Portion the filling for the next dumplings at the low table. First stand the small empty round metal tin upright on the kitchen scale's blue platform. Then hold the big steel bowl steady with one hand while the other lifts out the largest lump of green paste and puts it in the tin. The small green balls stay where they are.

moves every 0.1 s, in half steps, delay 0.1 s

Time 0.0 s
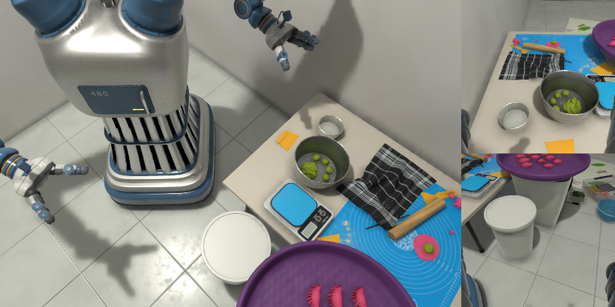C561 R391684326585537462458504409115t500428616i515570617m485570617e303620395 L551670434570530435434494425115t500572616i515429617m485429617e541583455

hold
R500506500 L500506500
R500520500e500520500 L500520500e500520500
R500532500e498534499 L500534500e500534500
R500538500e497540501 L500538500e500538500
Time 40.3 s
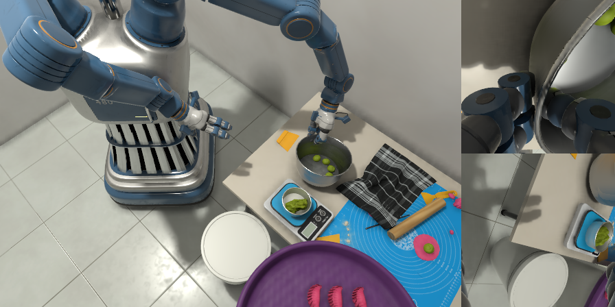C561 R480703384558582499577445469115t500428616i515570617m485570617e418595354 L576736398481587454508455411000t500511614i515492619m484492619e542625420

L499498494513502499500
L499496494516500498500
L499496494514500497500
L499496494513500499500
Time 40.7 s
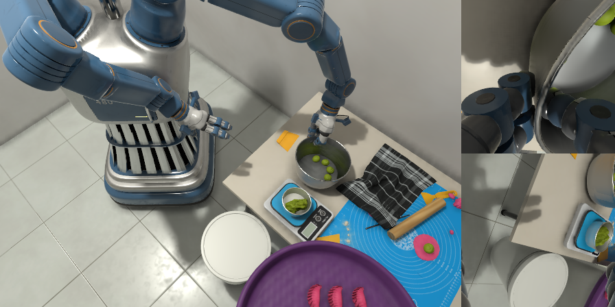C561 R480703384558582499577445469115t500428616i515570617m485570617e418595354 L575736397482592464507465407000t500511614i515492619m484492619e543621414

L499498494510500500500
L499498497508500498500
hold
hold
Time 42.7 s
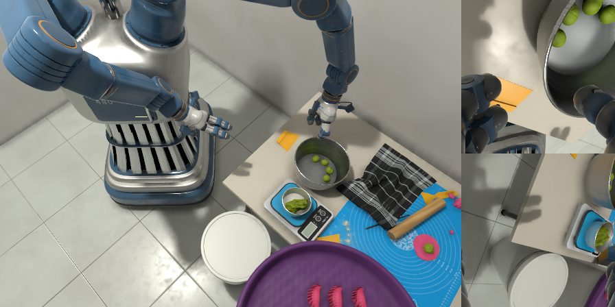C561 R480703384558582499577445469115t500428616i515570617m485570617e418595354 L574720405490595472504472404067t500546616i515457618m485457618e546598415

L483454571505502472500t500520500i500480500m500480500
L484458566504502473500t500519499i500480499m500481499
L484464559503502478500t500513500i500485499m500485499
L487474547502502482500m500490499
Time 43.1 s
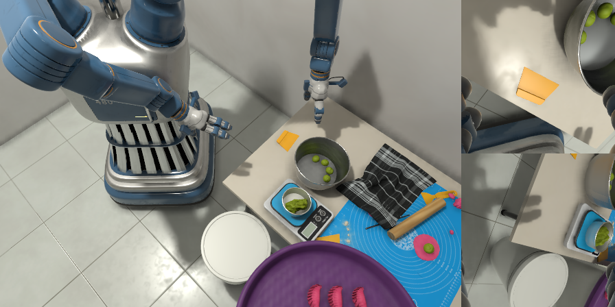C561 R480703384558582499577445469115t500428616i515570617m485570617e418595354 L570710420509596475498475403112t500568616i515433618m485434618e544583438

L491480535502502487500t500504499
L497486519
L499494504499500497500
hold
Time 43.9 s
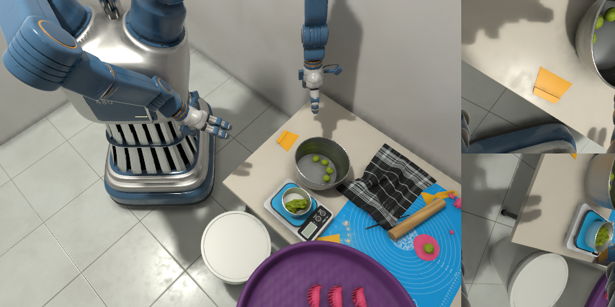C561 R480703384558582499577445469115t500428616i515570617m485570617e418595354 L569707425515596476496477403115t500572615i515430617m485429617e540582454

hold
hold
hold
hold
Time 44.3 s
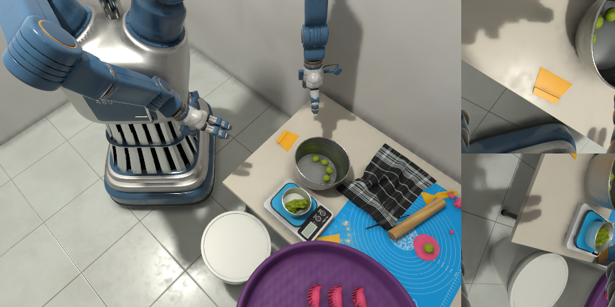C561 R480703384558582499577445469115t500428616i515570617m485570617e418595354 L569707425515596476496477403115t500572615i515430617m485429617e540582454

hold
hold
hold
hold
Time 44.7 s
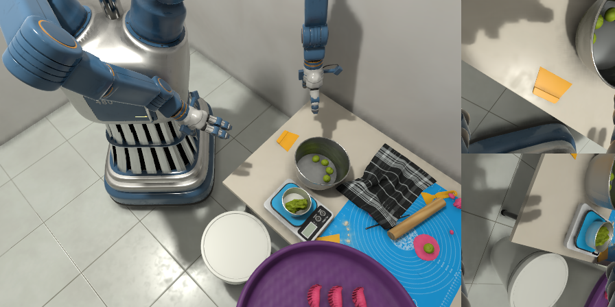C561 R480703384558582499577445469115t500428616i515570617m485570617e418595354 L569707425515596476496477403115t500572615i515430617m485429617e540582454

done
